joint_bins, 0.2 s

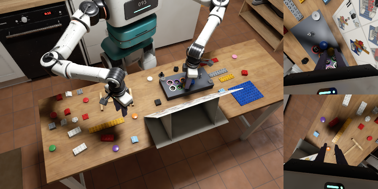R joints 71 61 -66 101 -97 99 116, 459 -341 153, 0 0 -100, -98 -19 0, 34. L joints 87 23 -103 89 -92 76 -61, 474 81 61, 0 0 -100, 79 -61 0, 31. Torso joints 388. Base. Camera 928 -543 1046, -46 31 -83, 57 82 -1

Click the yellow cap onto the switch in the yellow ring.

128 128 128 128 128 128 128 68 128 128 128 127 128 128 129 81 128 128 128 128
